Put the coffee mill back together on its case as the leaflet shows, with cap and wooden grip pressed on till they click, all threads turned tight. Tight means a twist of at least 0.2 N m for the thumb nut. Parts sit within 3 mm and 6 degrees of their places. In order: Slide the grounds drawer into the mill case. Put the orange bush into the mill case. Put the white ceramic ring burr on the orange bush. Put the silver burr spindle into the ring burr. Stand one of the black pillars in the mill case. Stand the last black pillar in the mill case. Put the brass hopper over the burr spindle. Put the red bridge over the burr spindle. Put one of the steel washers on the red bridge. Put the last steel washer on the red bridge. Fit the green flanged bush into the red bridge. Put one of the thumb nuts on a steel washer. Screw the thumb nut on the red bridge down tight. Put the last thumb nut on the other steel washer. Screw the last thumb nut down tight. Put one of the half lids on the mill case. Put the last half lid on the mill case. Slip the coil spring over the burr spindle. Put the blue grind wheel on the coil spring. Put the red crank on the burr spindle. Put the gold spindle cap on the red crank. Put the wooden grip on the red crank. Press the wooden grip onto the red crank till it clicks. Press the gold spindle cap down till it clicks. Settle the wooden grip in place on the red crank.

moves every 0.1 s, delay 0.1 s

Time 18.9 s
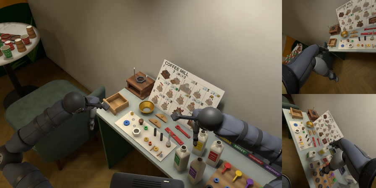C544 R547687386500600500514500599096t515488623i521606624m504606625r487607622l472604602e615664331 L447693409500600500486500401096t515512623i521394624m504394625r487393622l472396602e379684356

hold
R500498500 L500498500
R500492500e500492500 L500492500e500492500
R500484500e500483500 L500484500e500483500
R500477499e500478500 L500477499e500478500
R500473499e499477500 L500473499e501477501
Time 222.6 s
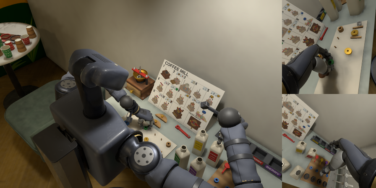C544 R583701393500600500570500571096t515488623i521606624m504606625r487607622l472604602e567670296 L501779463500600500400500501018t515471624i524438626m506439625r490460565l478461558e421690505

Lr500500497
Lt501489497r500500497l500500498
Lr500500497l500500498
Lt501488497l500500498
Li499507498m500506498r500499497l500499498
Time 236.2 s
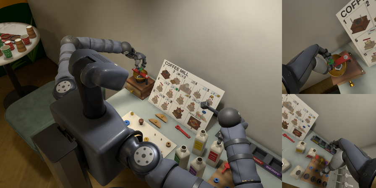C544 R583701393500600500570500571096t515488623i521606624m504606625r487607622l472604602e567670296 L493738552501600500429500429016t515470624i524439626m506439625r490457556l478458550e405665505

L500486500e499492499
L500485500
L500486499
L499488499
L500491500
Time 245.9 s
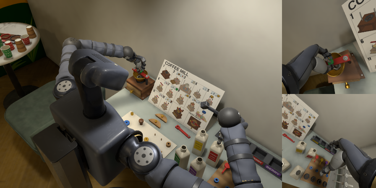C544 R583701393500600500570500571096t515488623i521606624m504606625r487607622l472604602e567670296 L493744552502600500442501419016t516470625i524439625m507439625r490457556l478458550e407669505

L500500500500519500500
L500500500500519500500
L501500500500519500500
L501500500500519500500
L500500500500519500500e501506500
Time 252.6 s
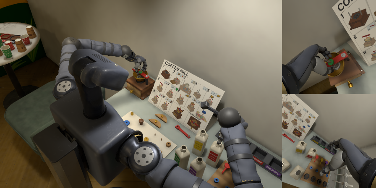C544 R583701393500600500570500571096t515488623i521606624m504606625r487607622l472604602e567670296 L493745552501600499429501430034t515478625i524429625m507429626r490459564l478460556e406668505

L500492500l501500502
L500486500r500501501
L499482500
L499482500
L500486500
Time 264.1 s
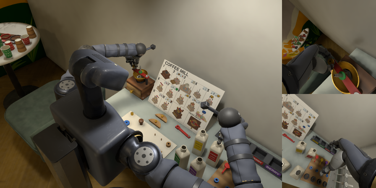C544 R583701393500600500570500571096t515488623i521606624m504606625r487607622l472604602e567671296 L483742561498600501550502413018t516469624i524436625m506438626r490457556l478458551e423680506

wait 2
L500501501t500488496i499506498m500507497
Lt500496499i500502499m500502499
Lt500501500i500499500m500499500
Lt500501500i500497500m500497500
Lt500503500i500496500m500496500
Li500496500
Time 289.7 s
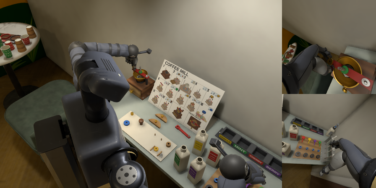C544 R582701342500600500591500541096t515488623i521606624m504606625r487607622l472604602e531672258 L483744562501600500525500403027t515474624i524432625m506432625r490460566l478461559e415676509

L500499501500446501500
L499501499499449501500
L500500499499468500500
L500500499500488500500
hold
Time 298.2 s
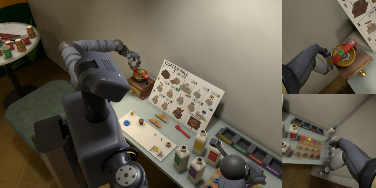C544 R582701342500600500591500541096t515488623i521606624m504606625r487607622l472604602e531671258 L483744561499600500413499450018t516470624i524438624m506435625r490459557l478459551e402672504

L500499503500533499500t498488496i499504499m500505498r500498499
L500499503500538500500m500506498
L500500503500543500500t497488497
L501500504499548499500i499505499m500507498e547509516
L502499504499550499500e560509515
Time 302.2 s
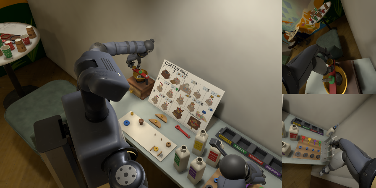C544 R582701342500600500591500541096t515488623i521606624m504606625r487607622l472604602e531671258 L483744562500600500591500457028t515475624i524432626m506431625r490460566l478461559e437681513

L498499498499506500500t501490498i499506499m500505499r500500499l500500499
L499499498500515500500t500499500i499502500m500501500r500500501l500500501
L500500499500525500500t501491498i499506499m500505499r500500499l501500499
L499500499500537500500t501483495i499510497m500508497r500500497l501500497
L499500499500546500500t502477492i499512496m500511496l501500497
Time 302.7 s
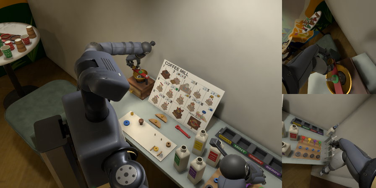C544 R582701342500600500591500541096t515488623i521606624m504606625r487607622l472604602e531671258 L483744561500600500575500434020t516470624i523436626m506435625r490460566l479461559e432680512

L499500499500551500500t501480493m500509496r500500497l501500497
L500499499499552499500t501481494r500500497l501500498
L500499500499552499500t501484495i498510497m499508497l500500498
L500500499500551499500t500486496i498509498m499507498r500500497l500500498
L500499499500547499500t500488496i498508498m500505498l500500498e472493488
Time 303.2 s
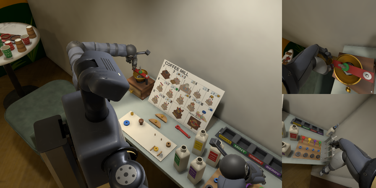C544 R582701342500600500591500541096t515488623i521606624m504606625r487607622l472604602e531671258 L483744561499600499491499400018t516469624i524437625m506436624r490460561l479461554e410674507

L500500499500542499500t500490497i499507498r500499497l500499498
L500500500500539499500t500494498i499506498m500504498l500499498
L500499500500535499500t500495499m500504499
L500499500499532499500t500494499r500499499l500499499
L500500500499531500500t501491498i499507499m500505499
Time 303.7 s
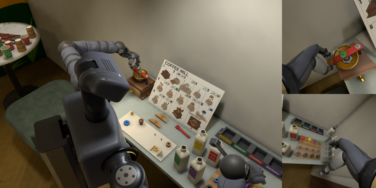C544 R582701342500600500591500541096t515488623i521606624m504606625r487607622l472604602e531672258 L483744561499600500427499432019t515470624i524436625m506435625r490459557l479460552e401672503

L500500500500532500500t501490497i499507498l500499499
L500500500500532499500t501492498i499506499m500504499r499499499
L500500500500533499500t501496499i499504499m500502499
L500500500500538500500t501497499i499503499r500499500l500500501
L500500500500544500500m500501500r500500501l501501502e533508513
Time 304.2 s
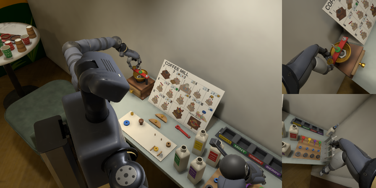C544 R582701342500600500591500541096t515488623i521606624m504606625r487607622l472604602e531672258 L483744562500600500401500485019t516470624i524436626m506435625r490458556l478458551e405674505

L500500501500549500500r500500502
L500500501500550500500t500495499m500502499e557509515
L500499500500537500500t499493499i500505499m500503499
L500498500500517500500t499491498i500506499m500504499r500499499l500499499
Lt499488497i499507498m500504499r500499498
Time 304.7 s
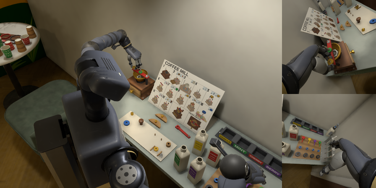C544 R582701342500600500591500541096t515488623i521606624m504606625r487607622l472604602e531671258 L483744562500600499418500557020t516471624i524436626m506436625r490458558l479459553e428678512

Lt499491497i499505498m500502499
Lt499493498i499504498l500500499
L500500500t500495499i499503499m500501499
L500500500500498500500t500497500i500502500m500501500
L500500500500491500500t500499500i500501500
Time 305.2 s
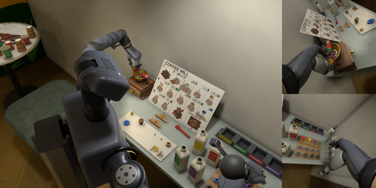C544 R582701342500600500591500541096t515488623i521606624m504606625r487607622l472604602e531671258 L483744562500600499418500557020t515471624i524436625m506436625r490457556l478459551e429679512

L500500500500480500500t500501500i500499500m500499500l500500501
L500501499501464500500t500502500i500498500m500497500
L499500499501454500500t500502500i500497500
L499499499500455500500
L500499499500459500500m500499500
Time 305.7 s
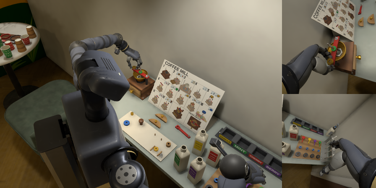C544 R582701342500600500591500541096t515488623i521606624m504606625r487607622l472604602e531671258 L482744562499600500400499505025t515473624i524434626m506433625r490457556l478459552e413675508

L501500499500462500500i500498500r500501502l501500501e476496490
L501500499500465499500
L501499500500468499500l500500502
L500499500500469500500t500501500r500500502l500500503
L501500499500468500500m500499500r500503504l501502505
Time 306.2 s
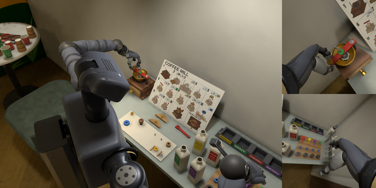C544 R582701342500600500591500541096t515488623i521606624m504606625r487607622l472604602e531671258 L483744561499600499418499443027t515474624i524432626m506432625r490458559l478459553e402672503

L501500500500467500500r500503504l500501503
L500500501500467500500r500502503
L500500501500462500500r500500502l500500502
L500500501500454500500
L501500501501449501500r500500502
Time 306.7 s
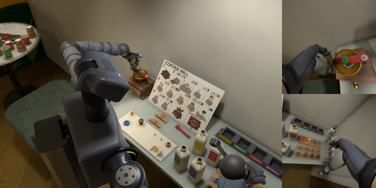C544 R582701342500600500591500541096t515488623i521606624m504606625r487607622l472604602e531671258 L483744561500600499469499405028t515474624i524431626m506431625r490461563l478460558e404672504

L501500501501447501500r500500502
Re500501500 L501500501500446501500r500499501l501501501e543509514
L500500501500445501500r500499501
L501499501500446501500
L500501499499446501500
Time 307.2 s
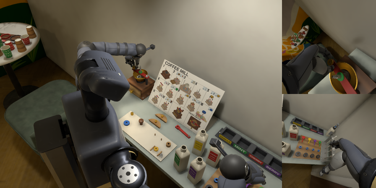C544 R582701342500600500591500541096t515488623i521606624m504606625r487607622l472604602e531672258 L483744562500600500562500421028t515474624i524431626m506431625r490460566l479461560e423677511

L500500499499460500500
L500501499499481500500
hold
hold
hold
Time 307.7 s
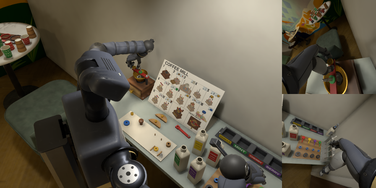C544 R582701342500600500591500541096t515488623i521606624m504606625r487607622l472604602e531672258 L483744562500600499590500457028t515474624i524431626m506431625r490460566l479461560e437681513

hold
L501500500500502500500t500496500i500505500m500505500
L500499500500505500500
L499499500500514500500t500498500i500502500m500501500
L499500500500525500500t501492498i499504499m500503499r500500499l500500498
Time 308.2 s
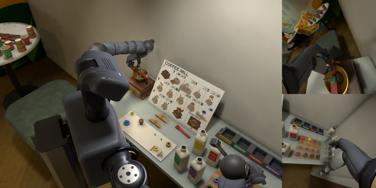C544 R582701342500600500591500541096t515488623i521606624m504606625r487607622l472604602e531672258 L483744562500600499588500452022t515472624i524435626m506435625r490460566l479461560e436681513

L500500499500537500500t501490497i499504498m500503498r500500497l500500497
L500500499500547500500t501492498l501500497
L499500499500551499500t500493498r500500497l501500497
L499499499500552499500t500490497i499505498m500504498r500500497
L499499500500552499500t500486496i499507498m500506498l500500498
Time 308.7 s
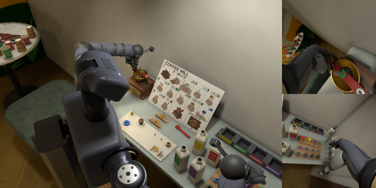C544 R582701342500600500591500541096t515488623i521606624m504606625r487607622l472604602e531672258 L483744561500600499529499404019t516469624i524435625m506435624r490460562l479461556e419677510

L500499500500551499500t500484495i499509498m500507498r500500497l500500498
L500499500500546499500t500482494m500508497l500500498e472494489
Re500500501 L500499500500542499500t500482494i499510497m500509497r500499497l500499498
L500499500500538499500t501484495i499509497l500499498e488498495
L500500500500535500500t501486496i499508498m500508498
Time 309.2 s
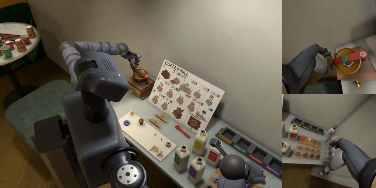C544 R582701342500600500591500541096t515488623i521606624m504606625r487607622l472604602e531672258 L483744561499600499446499416018t515468624i524436625m506435625r491460558l479460553e403672504

L500499500500533500500t501487496i498507498r499499499l500499499
L500499500500532500500t501488497i498506499m500506498l500499499
L500500501500532499500t501489497i499505499r499499499
L500500501500532499500t500491498m500505498r500499499l500499499
L500500500500533500500t500492498i500504499m500503499r500498499
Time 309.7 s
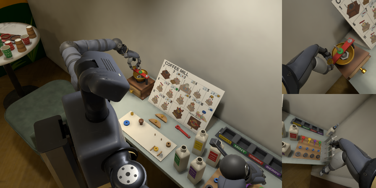C544 R582701342500600500591500541096t515488623i521606624m504606625r487607622l472604602e531672258 L483744562500600499408499461019t516470624i524436625m506436625r490459557l478459551e403673504

L500500500500538500500t499493498i499503499m500502499
L500500500500544500500t499495498i499502499
L500500501500549500500t499495499r500500501l500500501
L501500501500551500500i499503499e558510515
L501499500500537499500t499491498i499506499m500505499
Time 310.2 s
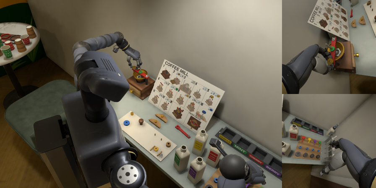C544 R582701342500600500591500541096t515488623i521606624m504606625r487607622l472604602e531672258 L483744562500600500407500536020t516470624i524435625m506435625r490457556l478458551e417677510

L501499500500517500500t499489497
L500500499t499488497r500500499
Lt498490497l501500499
Lt498492498i500504499m500503499
Lt499495498i500503499m500502499l501500500
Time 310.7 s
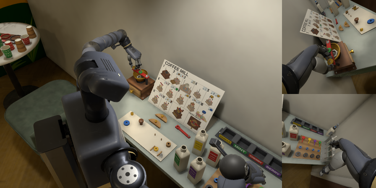C544 R582701342500600500591500541096t515488623i521606624m504606625r487607622l472604602e531672258 L483744562500600500418500557019t515470624i524436626m506436625r490457556l478458551e429679512

L500500500500498500500t499496499i500502499m500501499
L500500500500491500500t500499500i499500500m500501500l500500501
L500500500500480500500t501500500i499499500m500499500
L500501500500464501500t500501500i500497500m500497500
L499501499500454500500t500503500i500496500m500496500
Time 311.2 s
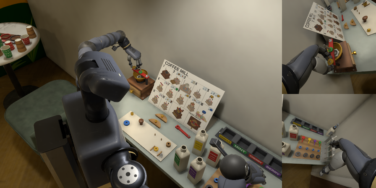C544 R582701342500600500591500541096t515488623i521606624m504606625r487607622l472604602e531672258 L483744562500600499408500539022t515472625i523435625m506435625r490457556l478458552e424678511

L499499498501455500500
L499499499501459500500r500500501
L501500499500462500500r500502503l501502503
L501500499500465499500r500502506l500501503
L501500500500468499500r500501504l501502505
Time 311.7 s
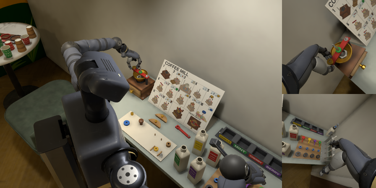C544 R582701342500600500591500541096t515488623i521606624m504606625r487607622l472604602e531672258 L483744561499600499407499463028t515475625i523432625m506432625r490459558l478459553e404674505

L500500500500469500500r500500502l500500503
L500500499500468500500r500500502l500500503
L500499500500467500500l500500502
L501500501500467500500r500500502
L501500501500462500500r500500502
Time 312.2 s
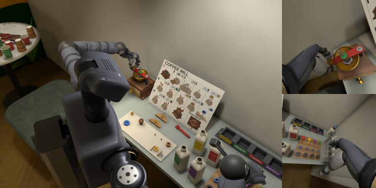C544 R582701342500600500591500541096t515488623i521606624m504606625r487607622l472604602e531672258 L483744561500600499443499418028t515475625i523432625m506432625r490459563l478460558e401672503

L501500501500454500500r500500502l500500501
L500500501500449500500r500500502
L501500501500447501500
L500500501500446501500l501501501e544511515
L501500500500446501500
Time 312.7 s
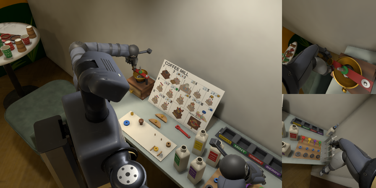C544 R582701342500600500591500541096t515488623i521606624m504606625r487607622l472604602e531672258 L483744562501600499526499403028t515475625i523432625m506432625r490459566l478460559e413676508

L500500501500446501500e549506510
L500501500499446501500
L501498500500459501500
L500500499499481501500
L499500499
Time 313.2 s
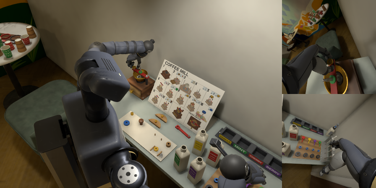C544 R582701342500600500591500541096t515488623i521606624m504606625r487607622l472604602e531672258 L483744562500600500590500456028t515475625i523432625m506432625r490459566l479461560e436680513

L499500499500500500500
hold
Lt500498500i500501500
L500500501500501500500
L500500501500503500500t501491498i500504499m500504499r500500499l500500499
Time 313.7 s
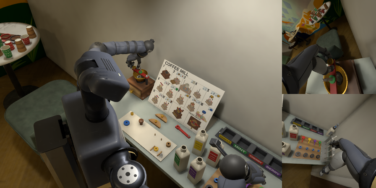C544 R582701342500600500591500541096t515488623i521606624m504606625r487607622l472604602e531672258 L483744561500600500590500457027t515474625i523432625m506432625r490459566l479461560e437680513

L499500500500510500500t500497500i500504500m500504500r500501500
L499500499500520500500t501493498i500503499m500503499
L499500499500533500500t501485496i499506498m500506498r500500498l500499498
L500500500500544500500t502477492i499510497m499509496r500500497l501500497
L499499500500549499500t501479493r500500497l501500497
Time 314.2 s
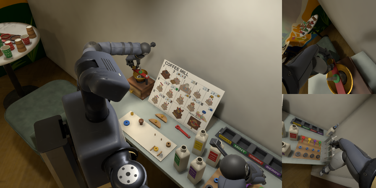C544 R582701342500600500591500541096t515488623i521606624m504606625r487607622l472604602e531672258 L483744562499600500568500426019t516469624i523436625m506435625r490460564l479461558e430679512

L499499500499551499500m500509497r500500497l501500498
L499500500500552499500t500481493m500508497r500500497l500500498
L499500500500552499500t500483495i499508498m500507498r500500497l500500498
L499499500500549499500t500485495i499507498m500506498r500500497l500500498
L500499501500544499500t500487496i499506498r500499497l500499498
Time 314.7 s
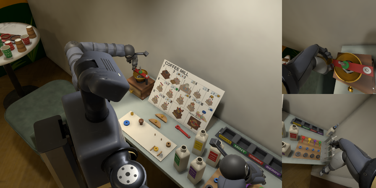C544 R582701342500600500591500541096t515488623i521606624m504606625r487607622l472604602e531672258 L483744561499600499481499402018t516468624i524436625m506435625r490460560l479461554e408674506

L500500501500540499500t499490497i499505499m500505499l500499498
L500500501500537499500t499491498m500504499
L500500501500533499500t499493498i499503499m500503499r499499499l500499499
L500500501500531500500t499495498i499502499m500502499l500499499
L500500501500532500500t499496499i499501500m500501500r499498499
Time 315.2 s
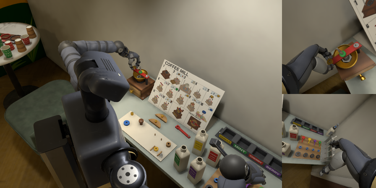C544 R582701342500600500591500541096t515488623i521606624m504606625r487607622l472604602e531672258 L483744561500600499423499437019t515469624i524436625m506435625r490459557l478459552e401671503

L500500501500533500500t499495499r500499500l500500501
L500500501500533500500t500490498i500504499m500503499r500499500
L500500501500536500500t500487496i500506498m500505498l501500500
L500500501500542500500t499489496i499505498m500504498r500499499l500499499
L501500501500547500500t499490497i499505499
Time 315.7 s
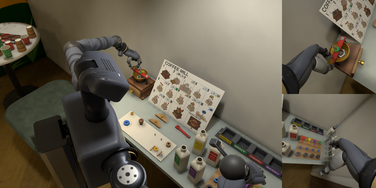C544 R582701342500600500591500541096t515488623i521606624m504606625r487607622l472604602e531672258 L482744562499600500400499494018t516469624i524436625m506435625r490458557l478459552e407674506

L501500501500550500500i499506499m500505499e553510516
L501499501499544500500t498487496i499507498m500506498
L502499500499525500500
Lt498489497i499507498m500504498
L501499499500502500500t498489497i499506499m500503499
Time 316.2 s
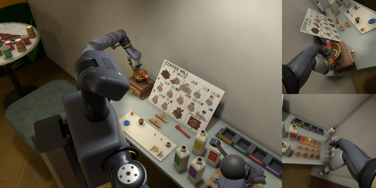C544 R582701342500600500591500541096t515488623i521606624m504606625r487607622l472604602e531671258 L483744562500600500417501556018t516469624i524436625m506436625r490457556l478458551e429679512

Li499505499
Lt498490497
L501500500500497501500t499494498i499503499m500502499
L501500500500490501500t500499500i500501500m500501500
L501500500500479501500t500501500i500499500m500499500
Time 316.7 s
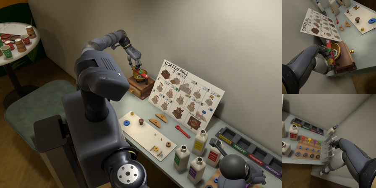C544 R582701342500600500591500541096t515488623i521606624m504606625r487607622l472604602e531671258 L483744562501600500416501554019t516470624i524436625m506435625r490457556l478458551e429679512

L500500500500463501500t500502500i500497500m500497500
L500500499500453500500t500502500i500497500m500496500
L499500498500455500500m500498500
L500499498500460500500e470494488
L501500498500463500500t500501500i500499500r500501502l500501502
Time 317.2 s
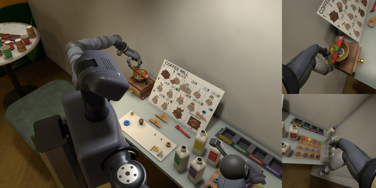C544 R581701342500600500591500541096t515488623i521606624m504606625r487607622l472604602e531671258 L483744562499600500401499488026t515473624i524433626m506432625r490457556l478458551e409674507

L501500499500466500500r500503504l500501503
L500499500500469499500m500499500r500502506l501502505
L500500500500469499500t500501500r500501503l501501503e493498497
Re499498500 L501500499500468500500r500500502l501502503
L501500500500468500500r500500502l501501503e501501502
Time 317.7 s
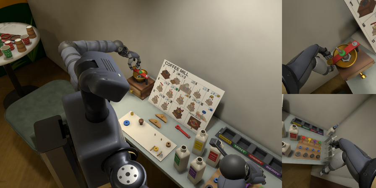C544 R582701342500600500591500541096t515488623i521606624m504606625r487607622l472604602e531672258 L483745561500600499425499434027t515474624i524432626m506432625r490460562l478460556e402672503

L501500501500467500500
L500500501500462500500r500500502
L500500500500454501500r500500502l500500501
L500500501500449501500r500500502l500500501
L501500501501447500500
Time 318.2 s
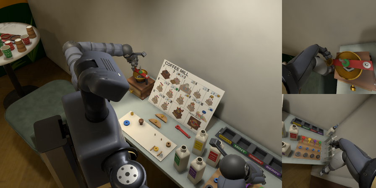C544 R582701342500600500591500541096t515488623i521606624m504606625r487607622l472604602e531672258 L483744561500600499488499401028t515474624i524432626m506431625r490460565l479461559e406673506

L501500501500446501500r500500501
L501500501500446501500e548509513
L500500501500446501500
L500499501500446501500
L500501499499460501500
